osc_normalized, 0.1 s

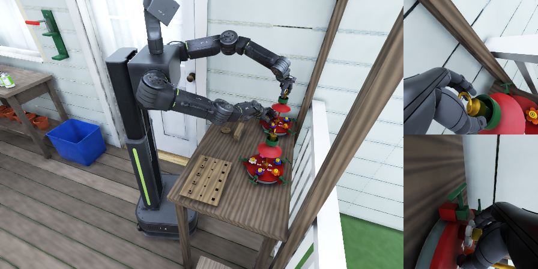R 652 154 49, 70 -12 -70, 23 97 6, 44, tips 9 13 104, 14 69 105, 3 69 105, -10 70 102, -23 71 92. L 692 140 233, 0 -1 -100, -68 -74 0, 35, tips 13 -16 104, 20 -64 105, 5 -63 105, -8 -34 54, -18 -33 47. Base. Camera 318 -921 774, -6 78 -62, 100 7 0

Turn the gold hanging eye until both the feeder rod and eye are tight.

[0.001, -0.003, 0.000, 0.000, 0.000, 0.000, -0.13, 0.000, 0.000, 0.000, 0.000, 0.000, 0.000, 0.000, 0.000, 0.000, 0.000, 0.000, 0.000, 0.000, 0.000, 0.000, -0.001, -0.004, 0.004, 0.001, -0.006, 0.011, 0.11, 0.000, 0.000, 0.000, 0.000, 0.000, 0.000, 0.000, 0.000, 0.000, 0.000, 0.000, 0.000, 0.007, 0.001, 0.007, 0.000, 0.000, 0.000]
